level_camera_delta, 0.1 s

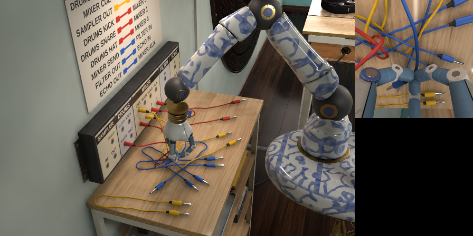R -39 819 989, -4 100 -2, 61 1 -79, 0, tips 0 -8 134, 7 5 134, -6 4 134. Base. Camera 896, -3 56 83, 100 5 0

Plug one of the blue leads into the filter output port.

R537486532498513502500t500509493i488493491m510493491 B500500500
